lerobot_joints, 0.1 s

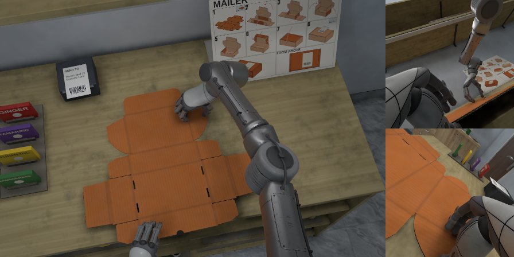R joints 65 26 -52 33 103 -71 -81, 765 -197 18, 1 0 -100, 6 100 0, 45, tips 14 20 134, 25 81 135, 6 82 135, -11 83 131. L joints 3 30 -69 107 -89 -49 113, 418 -12 48, 74 -37 -56, -56 12 -82, 28, tips 14 -24 134, 24 -70 136, 6 -66 135, -11 -66 131. Torso joints 754. Base. Camera 162 -68 1298, 40 -8 -91, -20 -98 0
{"right_j1.pos": 65.2, "right_j2.pos": 25.9, "right_j3.pos": -52.5, "right_j4.pos": 32.7, "right_j5.pos": 102.9, "right_j6.pos": -70.9, "right_j7.pos": -80.9, "right_grip.pos": 43, "right_thumb_x.pos": 13.6, "right_thumb_y.pos": 20.1, "right_thumb_z.pos": 134.2, "right_index_x.pos": 24.7, "right_index_y.pos": 81.0, "right_index_z.pos": 134.9, "right_middle_x.pos": 6.3, "right_middle_y.pos": 81.9, "right_middle_z.pos": 135.0, "right_ring_x.pos": -11.2, "right_ring_y.pos": 82.6, "right_ring_z.pos": 131.4, "left_j1.pos": 3.0, "left_j2.pos": 29.9, "left_j3.pos": -68.6, "left_j4.pos": 106.8, "left_j5.pos": -89.4, "left_j6.pos": -49.3, "left_j7.pos": 112.8, "left_grip.pos": 27, "left_thumb_x.pos": 14.2, "left_thumb_y.pos": -24.1, "left_thumb_z.pos": 134.4, "left_index_x.pos": 24.4, "left_index_y.pos": -70.3, "left_index_z.pos": 135.6, "left_middle_x.pos": 6.3, "left_middle_y.pos": -65.8, "left_middle_z.pos": 135.3, "left_ring_x.pos": -11.1, "left_ring_y.pos": -65.9, "left_ring_z.pos": 131.4, "t1.pos": 754.5, "forward.pos": 0.0, "left.pos": 0.0, "turn_left.pos": 0.0}

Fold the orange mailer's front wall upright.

{"right_j1.pos": 65.4, "right_j2.pos": 24.4, "right_j3.pos": -51.7, "right_j4.pos": 29.0, "right_j5.pos": 103.1, "right_j6.pos": -71.1, "right_j7.pos": -83.5, "right_grip.pos": 46, "right_thumb_x.pos": 13.5, "right_thumb_y.pos": 20.4, "right_thumb_z.pos": 133.8, "right_index_x.pos": 24.3, "right_index_y.pos": 84.5, "right_index_z.pos": 135.5, "right_middle_x.pos": 6.3, "right_middle_y.pos": 82.0, "right_middle_z.pos": 135.1, "right_ring_x.pos": -11.2, "right_ring_y.pos": 82.5, "right_ring_z.pos": 131.3, "left_j1.pos": 2.4, "left_j2.pos": 29.0, "left_j3.pos": -67.6, "left_j4.pos": 107.9, "left_j5.pos": -87.8, "left_j6.pos": -50.1, "left_j7.pos": 112.0, "left_grip.pos": 21, "left_thumb_x.pos": 14.5, "left_thumb_y.pos": -24.8, "left_thumb_z.pos": 134.3, "left_index_x.pos": 24.5, "left_index_y.pos": -64.2, "left_index_z.pos": 135.7, "left_middle_x.pos": 6.3, "left_middle_y.pos": -60.9, "left_middle_z.pos": 135.3, "left_ring_x.pos": -11.1, "left_ring_y.pos": -60.9, "left_ring_z.pos": 131.4, "t1.pos": 753.8, "forward.pos": 0.0, "left.pos": 0.0, "turn_left.pos": 0.0}
